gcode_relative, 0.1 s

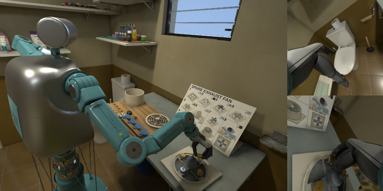R 404 -639 65, 0 0 -100, 40 -91 0, 16, tips 15 31 124, 24 63 126, 6 62 125. L 366 446 157, 0 0 -100, -91 -42 0, 96, tips 15 12 123, 21 -106 124, 4 -106 125. Base. Camera -194 -767 627, 69 59 -42, 66 -75 4

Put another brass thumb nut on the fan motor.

T1 G91 G1 X-0.3 Y0.4 Z-1.5 A0.0 B0.0 C0.0 S1.2
